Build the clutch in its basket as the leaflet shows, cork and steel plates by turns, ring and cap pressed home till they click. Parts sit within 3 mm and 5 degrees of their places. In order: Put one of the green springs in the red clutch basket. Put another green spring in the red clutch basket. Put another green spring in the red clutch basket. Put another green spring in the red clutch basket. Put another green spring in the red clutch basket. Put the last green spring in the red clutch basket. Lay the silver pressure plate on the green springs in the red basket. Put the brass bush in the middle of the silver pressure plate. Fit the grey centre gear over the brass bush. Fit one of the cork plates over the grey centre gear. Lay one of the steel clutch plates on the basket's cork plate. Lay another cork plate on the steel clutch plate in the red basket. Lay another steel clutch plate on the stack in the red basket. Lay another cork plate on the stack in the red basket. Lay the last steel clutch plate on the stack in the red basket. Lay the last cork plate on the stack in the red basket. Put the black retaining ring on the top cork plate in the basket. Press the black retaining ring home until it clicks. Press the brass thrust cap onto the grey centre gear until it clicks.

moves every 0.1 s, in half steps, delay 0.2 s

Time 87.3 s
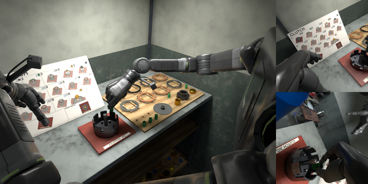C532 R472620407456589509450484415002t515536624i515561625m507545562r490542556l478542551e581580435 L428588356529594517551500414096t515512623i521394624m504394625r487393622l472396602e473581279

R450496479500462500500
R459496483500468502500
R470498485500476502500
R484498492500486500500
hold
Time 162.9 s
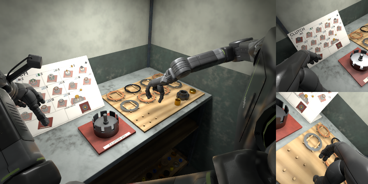C532 R524627435499600501422498562046t515516624i523577625m506577625r490540566l478539560e619563441 L428588356529594517551500414096t515512623i521394624m504394625r487393622l472396602e473581279

R599514555500532500500
R597516553500532500500
R590514551500532500500
R576512542500526498500
R556506530500520498500
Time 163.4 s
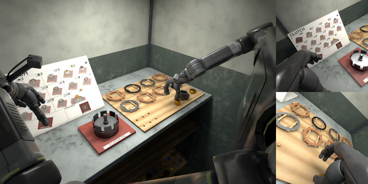C532 R549631450499600501443499582046t515516624i523577625m506577625r490540566l478539560e634548439 L428588357529594517551500414096t515512623i521394624m504394625r487393622l472396602e473581279

R533502517500512500500
R514500507
hold
hold
hold
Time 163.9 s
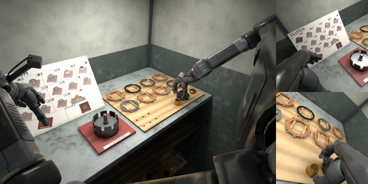C532 R561633457499600500456499590046t515516624i523577625m506577625r490540566l478539560e638540437 L428588356529594517551500414096t515512623i521394624m504394625r487393622l472396602e473581279

hold
hold
R499496496
hold
hold
R500498498
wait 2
R500510498
R499524496500500498500
R499536496
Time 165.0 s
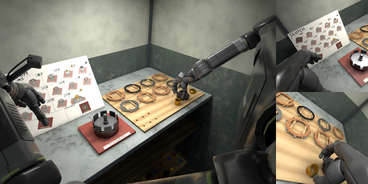C532 R561633457499600500456499590046t515516624i523577625m506577625r490540566l478539560e638541437 L428588356529594517551500414096t515512623i521394624m504394625r487393622l472396602e473581279

R500536498
R500532498
R501526496
R501514498
hold
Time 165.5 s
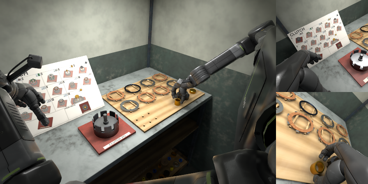C532 R561642456500600500456500590046t515516624i523577625m506577625r490540566l478539560e636546438 L428588357529594517551500414096t515512623i521394624m504394625r487393622l472396602e473581279

hold
Rt500504500i500498500m500497500
Rt500506500i500495500m500495500
Rm500495500
Rt500505500i500495500m500495500
Rt500504500i500495500m500495500
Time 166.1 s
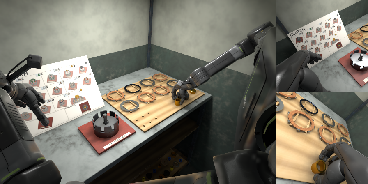C532 R561644456500600500456500590039t515520625i523574625m506574625r490540566l478539560e635548438 L428588356529594517551500414096t515512623i521394624m504394625r487393622l472396602e473581279

Rt500504500i500495500m500495500
Rt500504500i500495500m500495500
Rt500500499i500495500m500499500
Rt500504499i500499500m500498499
Rt501513497i499496499m500494498r500500498l501500498
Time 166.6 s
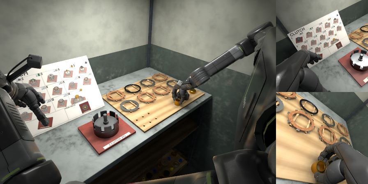C532 R561643456500600500456500590029t515524625i524568625m506569626r490540566l478539560e635548438 L428588356529594517551500414096t515512623i521394624m504394625r487393622l472396602e473581279

Rt502521495i499493498m500491497r500500497
Rt501516496i499494498m500493497l501501497
Ri499493498m500492497r500500497l501501497
Rr500500497
Ri499492498l500500498
Rr500500497l500500498
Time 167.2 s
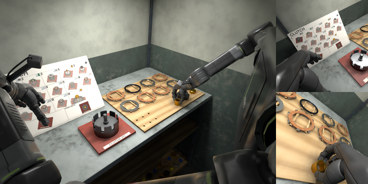C532 R561644456500600500456500590026t515526624i524568625m507568625r490540562l479540556e635548438 L428588356529594517551500414096t515512623i521394624m504394625r487393622l472396602e473581279

hold
Rt501515496r500501497l500501498
R500490498
R499474496
R488456491500496500500r500501498l500501498
R471446480500490500500
R445446468500482500500t502517496i499492498m499491497
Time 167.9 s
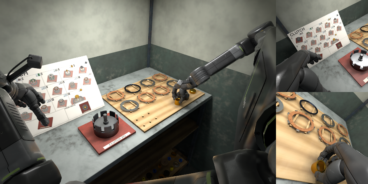C532 R561642456500600500456500590026t515526624i524567625m507568625r490541558l478541553e636547438 L428588357529594517551500414096t515512623i521394624m504394625r487393622l472396602e473581279

R424458456500476500500t502519495i499491498m499490497r500501499
R409470445500472500500t502521494i499490497m499489496
R404474442500470500500i499489497r499502499
R404474442500468500500e445558511
R404474442500468500500e437554511
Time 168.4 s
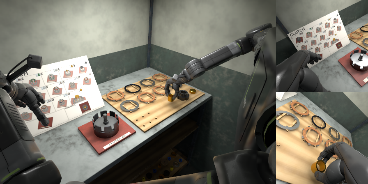C532 R546631448500600500442500582026t515527624i524567625m506567625r490542556l478542551e633551439 L428588356529594517551500414096t515512623i521394624m504394625r487393622l472396602e473581279

R404474442500470502500e430552508
R404474442500470502500
R404474442500470502500
R404472442500470500500
R406474442500470500500
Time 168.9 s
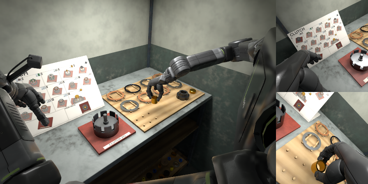C532 R524626436500600500424500566025t515527624i525567625m506567625r489543556l478542551e617565441 L428588357529594517551500414096t515512623i521394624m504394625r487393622l472396602e473581279

R407476444500470500500
R404480442500470502500
R404482442500470502500e406514485
R404486441500468502500
R405488444500468500500
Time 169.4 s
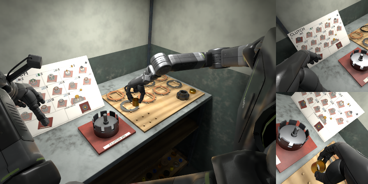C532 R498620421501600500409501541025t515527624i525567625m506567625r489543556l478542551e594574440 L428588356529594517551500414096t515512623i521394624m504394625r487393622l472396602e473581279

R407494444498470500500
R411494447499472502500
R428496455500476502500
R449496467500484502500
R471498482500492502500
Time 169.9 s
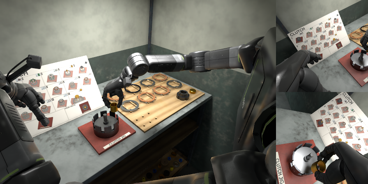C532 R473618407501600500401501515025t515527624i525567625m506567625r489543556l478542551e570576433 L428588356529594517551500414096t515512623i521394624m504394625r487393622l472396602e473581279

R488496493500496502500
hold
hold
hold
hold
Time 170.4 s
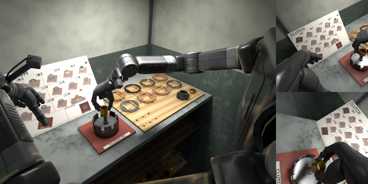C532 R465618402500600500400500507025t515527624i525567625m506567625r489543556l478542551e563576430 L428588356529594518551500414096t515512623i521394624m504394625r487393622l472396602e473581279

hold
R504498501
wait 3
R502506500
R504516499
R504528499500500502500
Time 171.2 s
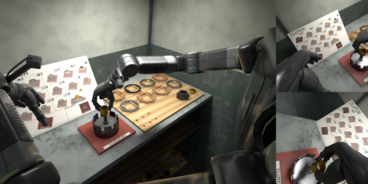C532 R466618403500600500400500507025t515527624i525567625m506567625r489543556l478542551e564576430 L428588356529594518551500414096t515512623i521394624m504394625r487393622l472396602e473581279

R502534500i497489497
R502536500
R502532500
R502528500e499506496
R501524498
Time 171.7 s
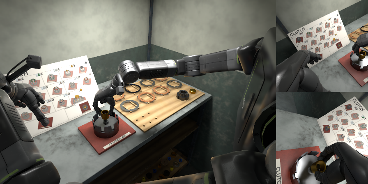C532 R466625403499600500400499507025t515527624i524567625m506567625r489543556l478542551e565579429 L428588356529594518551500414096t515512623i521394624m504394625r487393622l472396602e473581279

R501520498
R501518498
R502510500
hold
hold
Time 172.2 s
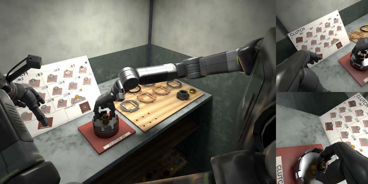C532 R466632403499600500400499507025t515526624i523567625m506567625r489543556l478542551e565581428 L428588356529594518551500414096t515512623i521394624m504394625r487393622l472396602e473581279

R502498500
hold
Rt500511498i499494499m501495499
Rt499500500i500499500m500499500
Rt500499500i500501500m500501500
Rt500499500i500502500m499502500
Rt500499500i500502500
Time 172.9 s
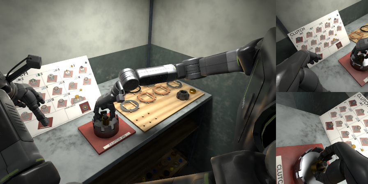C532 R466633403499600500400499507027t515525625i523568626m506568626r489543556l478542551e565582427 L428588356529594518551500414096t515512623i521394624m504394625r487393622l472396602e473581279

Rt500498500i500503500m500503500
Rt500493500i500506500m501506500r500498504l500499503
Rt500494500i500505500
Rt500496500r500498507l501498506
Rr500500504l501499504
Rr500500504l500500503
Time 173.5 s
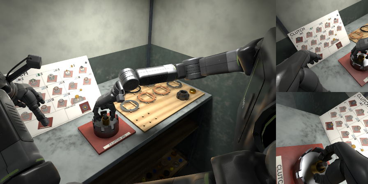C532 R466633403499600500400499507040t515519625i523574626m506574626r490542558l478541553e565582427 L428588356529594518551500414096t515512623i521394624m504394625r487393622l472396602e473581279

Rl500500502
R502490500r500500502
R502474500r500500502
R502454501l501500501
R505440503r500499501l501500501
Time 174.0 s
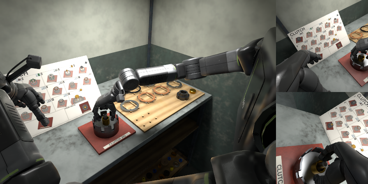C532 R466633403499600500400499507042t515518625i523575626m506575626r490541564l478540558e565582428 L428588356529594518551500414096t515512623i521394624m504394625r487393622l472396602e473581279

R519444512500498500500t500495500i500505500m500505500
R543466527t500490500i500511500m500511500r500499501
R568486544500496498500t500488500i500512500m500512500
R585496556500494500500
R595500564500492500500e600474542
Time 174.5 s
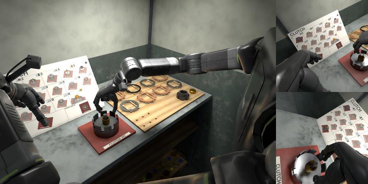C532 R470622405499600501400499506051t515514625i523580626m506580626r490540566l479540559e568577432 L428588356529594518551500414096t515512623i521394624m504394625r487393622l472396602e473581279

R600502565500492498500e603466537
R600504567500494498500
R598506565500494500500
R595508564500494500500
R595506564500492498500
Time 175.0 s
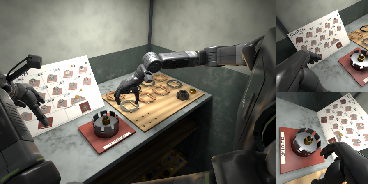C532 R493622421500600501400500500067t515505625i523588626m506588626r490540566l479540559e593571441 L428588356529594518551500414096t515512623i521394624m504394625r487393622l472396602e473581279

R595508564500492498500
R598510565500494500500
R598510565498494500500
R598510565500494498500
R597510563500492498500
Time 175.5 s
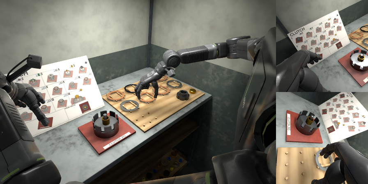C532 R517624437499600501400500494067t515505625i523588626m506588626r490540566l479540559e617560442 L428588356529594517551500414096t515512623i521394624m504394625r487393622l472396602e473581279

R597510561500492500500
R598510565500494500500
R595510564500494500500
R595510562500492500500
R595510562500492500500
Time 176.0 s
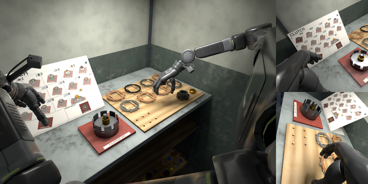C532 R539627452500600500401500489067t515505625i523588626m506588626r490540566l479540559e633547439 L428588357529594517551500414096t515512623i521394624m504394625r487393622l472396602e473581279

R595508562500492498500
R590508559500494498500
R575506548500494500500
R556504536
R533502519
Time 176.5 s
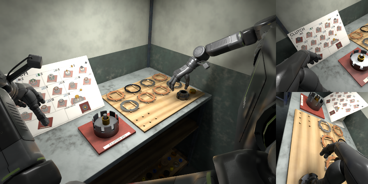C532 R565631470500600500401500483067t515505625i523588626m506588626r490540566l479540559e638540437 L428588356529594517551500414096t515512623i521394624m504394625r487393622l472396602e473581279

R514500507
hold
hold
hold
R500496498500498500500
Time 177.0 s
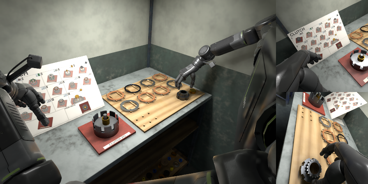C532 R573632476500600500402500481067t515505625i523588626m506588626r490540566l479540559e639539436 L428588356529594517551500414096t515512623i521394624m504394625r487393622l472396602e473581279

R500498498
R500510498
R499524496
R501534496
R501536498
R500532498502500500500
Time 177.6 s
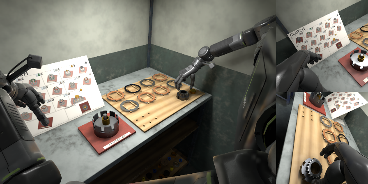C532 R573633475500600500402500481067t515505625i523588626m506588626r490540566l479540559e638541437 L428588356529594517551500414096t515512623i521394624m504394625r487393622l472396602e473581279

R500526498
R500514498
hold
hold
Rt500502500i500498500m500497500
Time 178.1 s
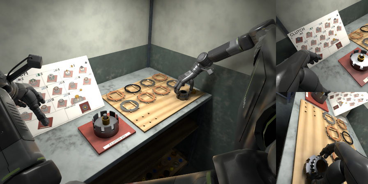C532 R573642475500600500402500480067t515505625i523588626m506588626r490540566l479540559e636545438 L428588357529594517551500414096t515512623i521394624m504394625r487393622l472396602e473581279

Rt500504500i500496500m500495500
hold
Rt500504500i500496500m500495500
Rt500503500i500496500m500495500
Rt500503500i500495500m500495500
Rt500503500i500495500m500494500
